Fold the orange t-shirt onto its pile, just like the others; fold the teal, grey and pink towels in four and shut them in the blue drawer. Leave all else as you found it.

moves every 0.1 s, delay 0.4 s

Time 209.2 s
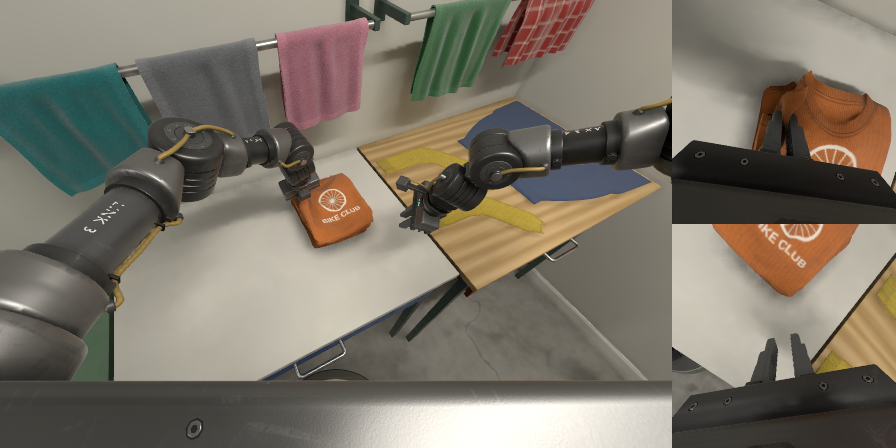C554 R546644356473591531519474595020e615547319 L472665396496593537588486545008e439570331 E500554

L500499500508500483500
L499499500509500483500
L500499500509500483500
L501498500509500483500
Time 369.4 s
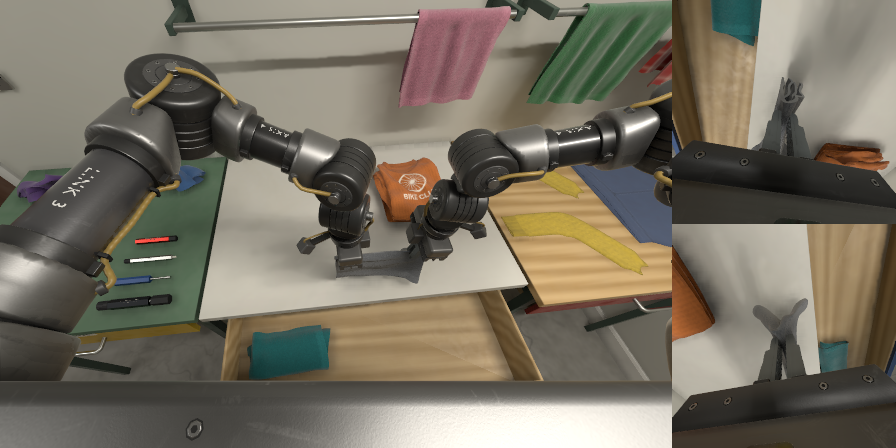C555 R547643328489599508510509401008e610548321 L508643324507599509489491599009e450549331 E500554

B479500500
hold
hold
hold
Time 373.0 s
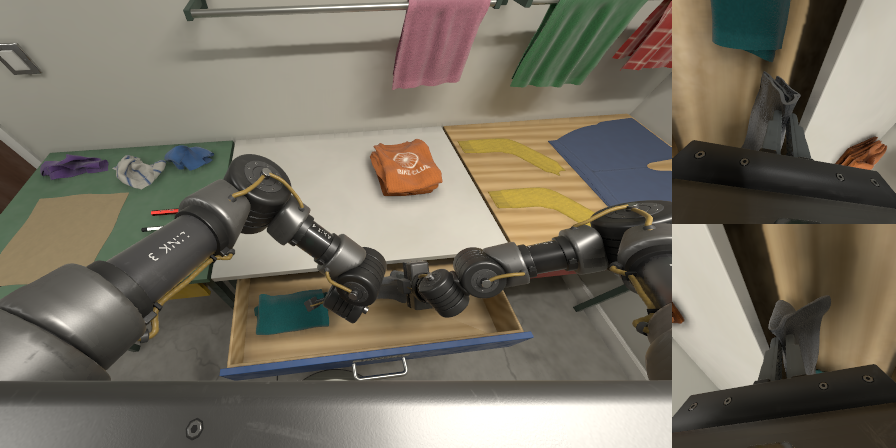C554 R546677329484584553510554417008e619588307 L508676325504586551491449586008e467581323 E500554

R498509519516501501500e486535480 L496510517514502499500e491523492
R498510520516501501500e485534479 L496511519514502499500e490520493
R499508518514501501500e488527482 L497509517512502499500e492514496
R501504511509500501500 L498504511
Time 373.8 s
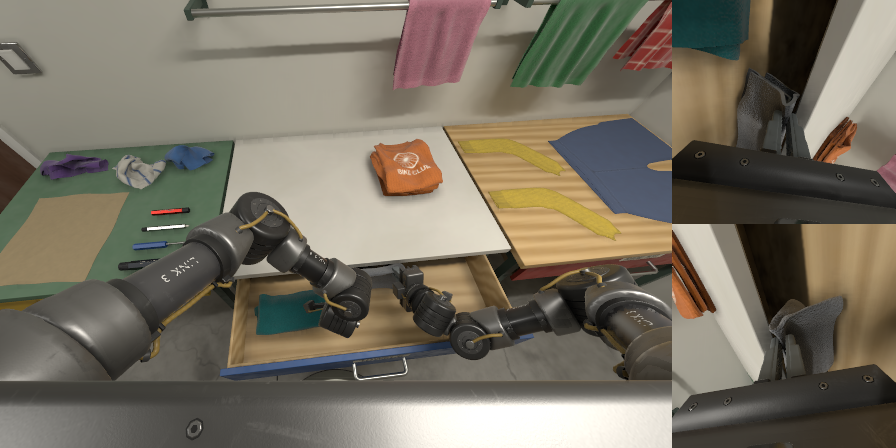C554 R546684339481559578507580441007e616612290 L507684335509566575493425566008e464596317 E500554

hold
hold
hold
hold
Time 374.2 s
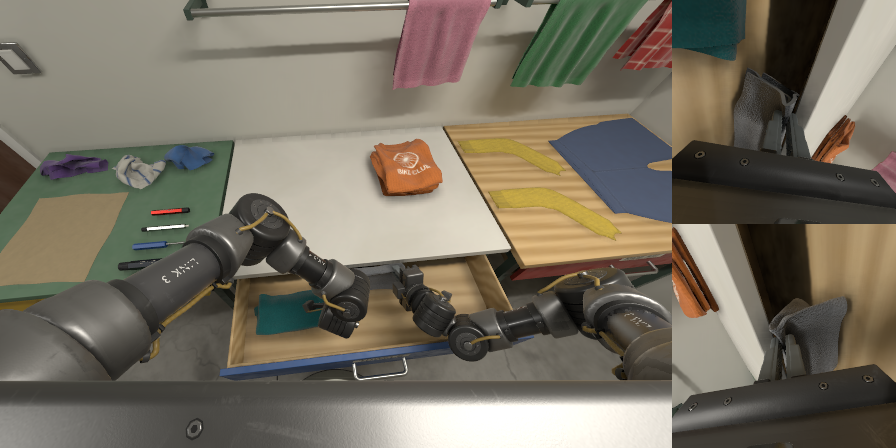C554 R545684340481558579507581442007e615613289 L506684335509565576493425565008e464596316 E500554

hold
hold
hold
hold
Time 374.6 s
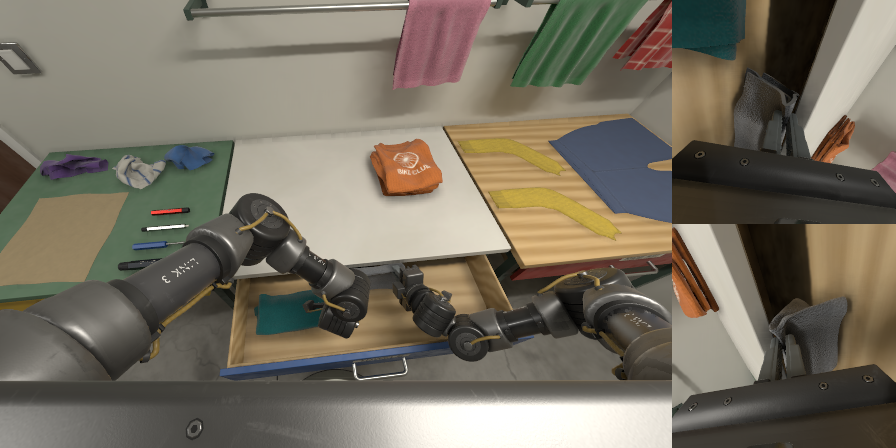C554 R545684339481558579507581442007e615613289 L506684335509565576493425565008e464596316 E500554

hold
hold
hold
hold
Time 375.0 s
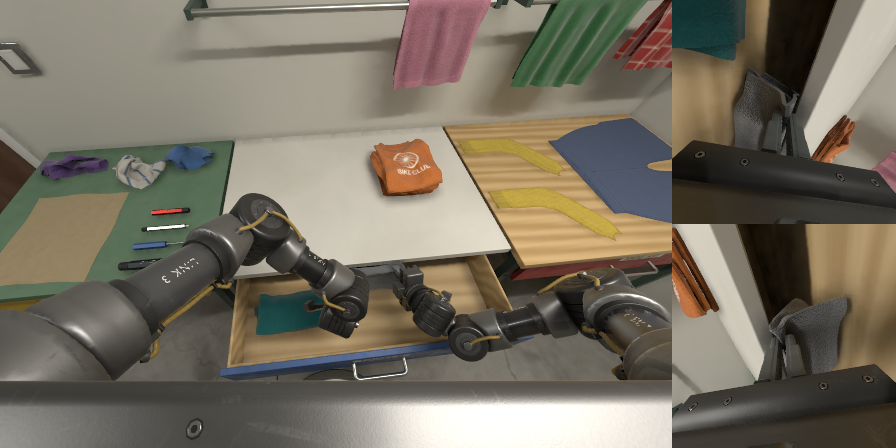C554 R545684340481558579507581442007e615613289 L506684335509565576493425565008e464596317 E500554

hold
hold
hold
hold
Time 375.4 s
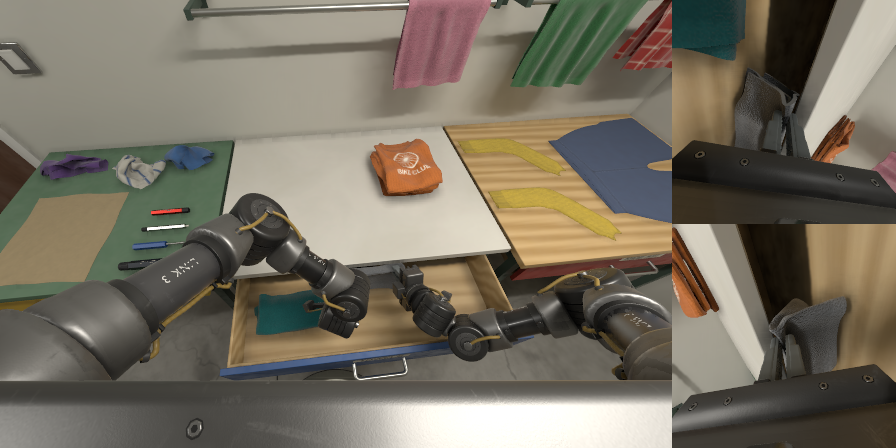C554 R545684340481558579507581442007e615613289 L506684335509565576493425565008e464596317 E500554

hold
hold
hold
hold
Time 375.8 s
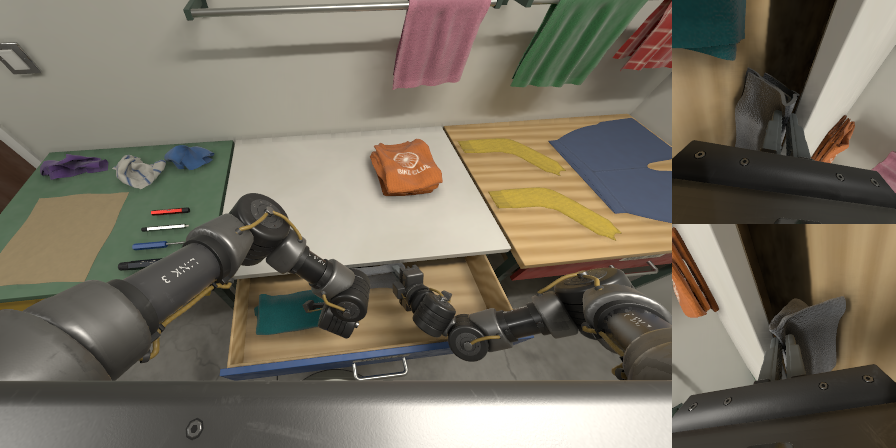C554 R545684339481558579507581442007e615613289 L506684335509565576493425565008e464596316 E500554

hold
hold
hold
hold
hold
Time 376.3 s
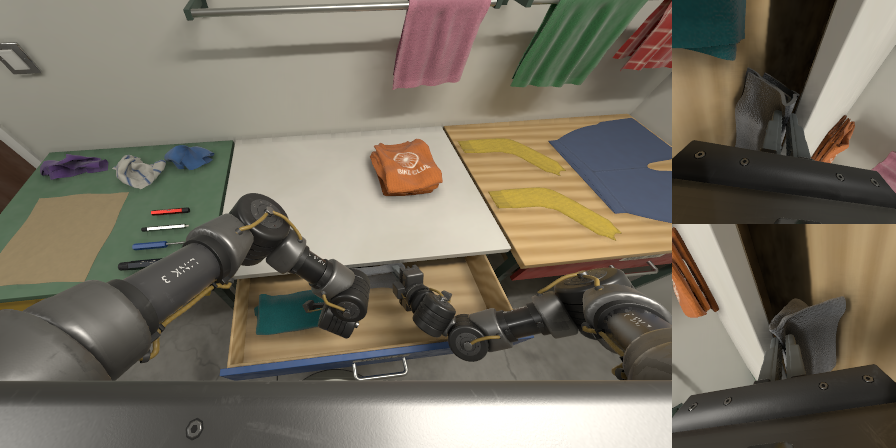C554 R545684339481558579507581442007e615613289 L506684335509565576493425565008e464596316 E500554

hold
R501501500 L499501500
R501509499 L500506499
R501517498499501500500 L500510497499500500500e498504498
R501517493494501499500 L500511492494499500500e491504501
R502511488488500498500 L500508487489499500500e484504503
R503505483484500498500 L501506482485499500500e480506502
R504504478483500498500 L502505478485499501500e480511500
R504503476482500498500 L502504477485498500500e482513497
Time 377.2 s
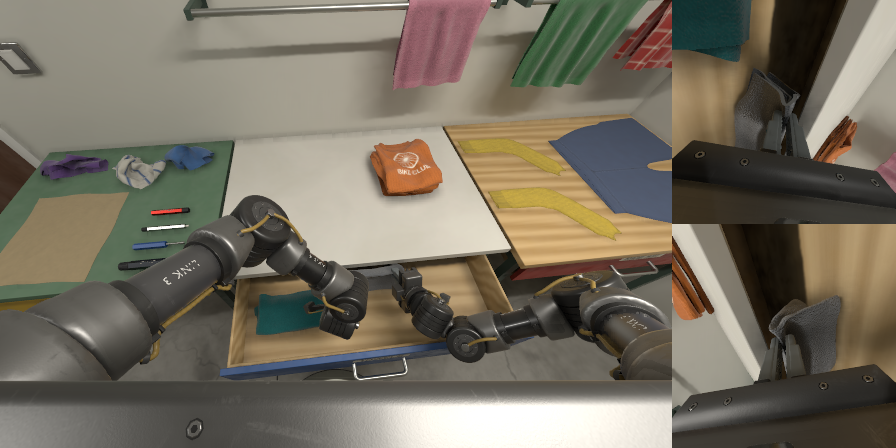C554 R545689339481559579506581441007e614615289 L507687335509565575493425566008e464597316 E500554

R503503478483500498500 L503505477485498500500e487510497
R503503482484500498500 L502505481486498500500
R503504484486500498500 L502506485488499501500
R503504487487500498500 L501506487489499501500
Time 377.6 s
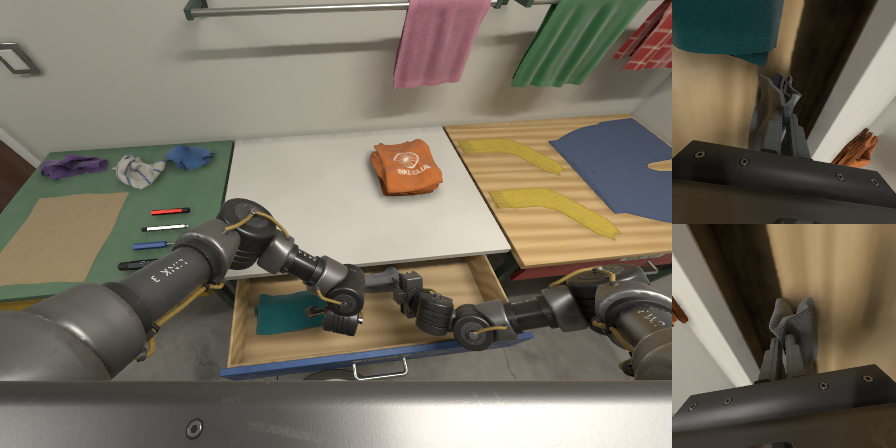C554 R546691332482574565508567426007e619610290 L507689327507578562492438578008e458600316 E500554

R503505488487500498500 L501507488490499501500
R502505489487500498500 L501508489490499501500
R502505490488500498500 L501508491490500500500
R502503494492500498500 L500505494493500500500
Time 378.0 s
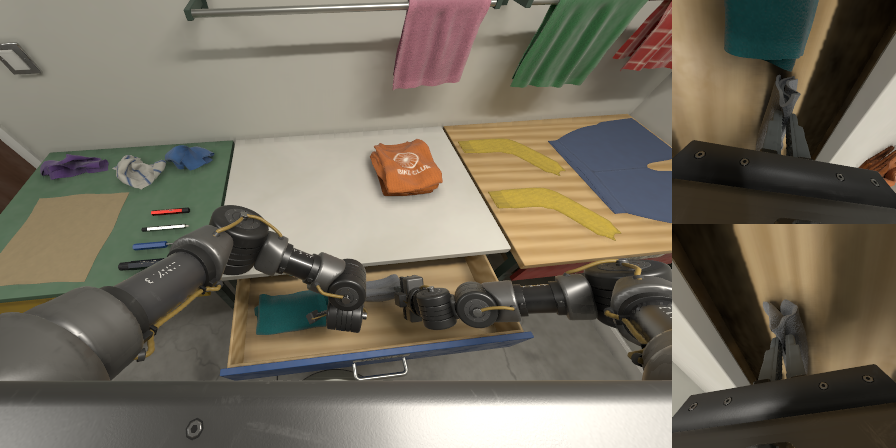C554 R547692326484585551510552415007e622606291 L508691321506587549490451587008e454603316 E500554

hold
hold
R500501499499500500500 L500500500
hold
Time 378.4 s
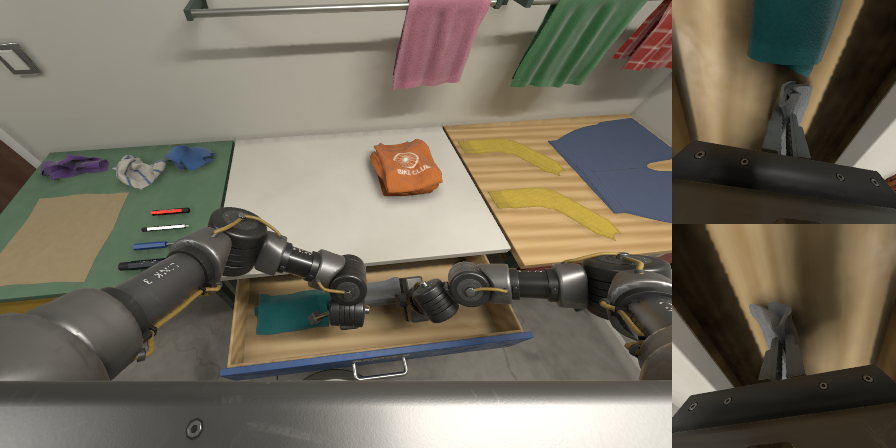C554 R548694321486592536511538408007e620605293 L509694317504593537490463592008e454604315 E500554

R500500500
L499500500
R501502496498500499500 L500502496497500500500
R502506489493500499500 L501505489493500499500
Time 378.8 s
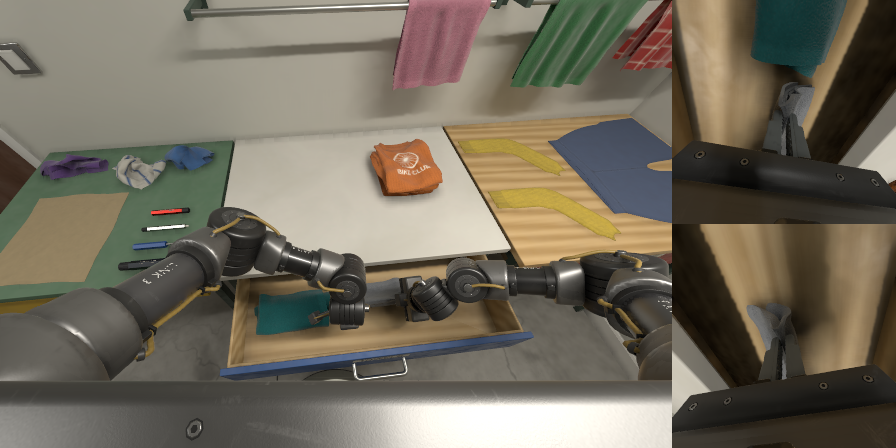C554 R548695321486593533511535407007e620605294 L509695316504594535490465593008e453604315 E500554

R502509484489500499500 L501508484489500499500
R502509484487501498500 L501510483488500499500e496502500
R502510485489501498500 L501511485489500499500
R502511485491500498500 L502511485491500499500
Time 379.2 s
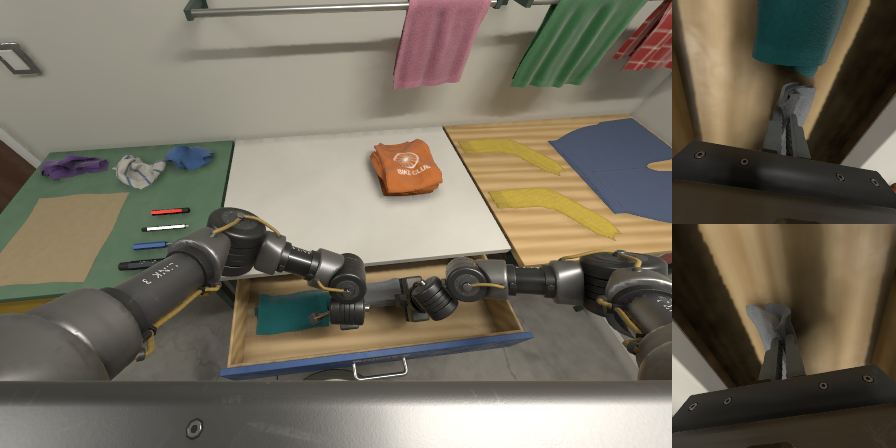C554 R548695320487594531511533406007e619605294 L509695315505594533490468594008e453604315 E500554

R503512486493500499500 L501512486493500499500
R502513488494500499500 L501513488494500499500
R502515492496500499500 L500514493496500500500
R501517497 L500516497
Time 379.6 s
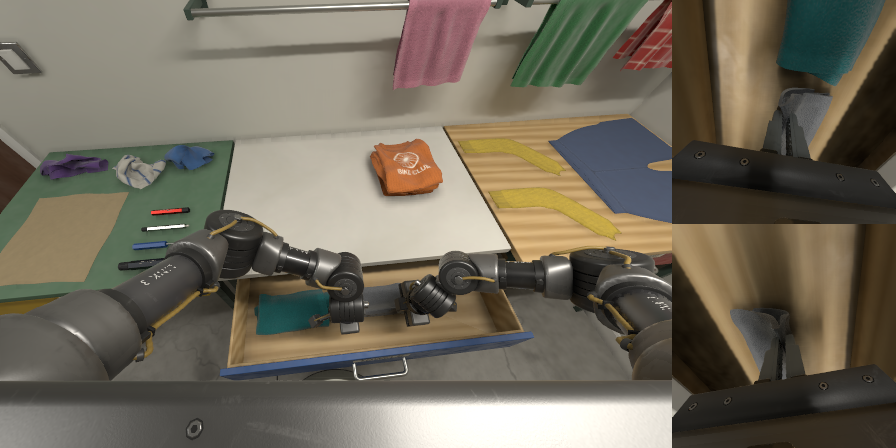C554 R549698314488598518511519402007e616606296 L510698310506598520490480597007e452605315 E500554

R500514500501500500500 L500514500500500500500
R500508501 L499509501501500500500
hold
hold
